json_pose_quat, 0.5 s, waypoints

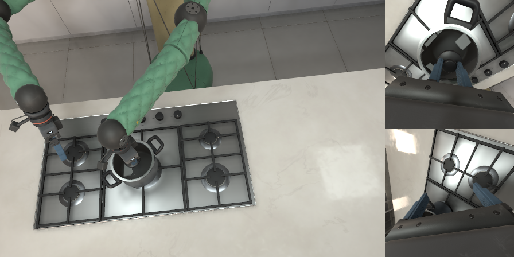R 978 -423 199, 44 2 -90, -75 -54 -38, 108. L 1029 -177 160, -1 0 -100, -81 -59 0, 32. Camera 1399 56 1123, -43 0 -90, 10 99 -5
{"right": {"position": [0.978, -0.423, 0.199], "rotation": [0.116, -0.856, 0.465, -0.195], "gripper": 0.108}, "left": {"position": [1.029, -0.177, 0.160], "rotation": [0.000, -0.891, 0.454, 0.004], "gripper": 0.032}}

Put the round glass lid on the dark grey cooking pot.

{"left": {"position": [1.027, -0.176, 0.158], "rotation": [0.001, -0.891, 0.454, 0.004], "gripper": 0.070}}
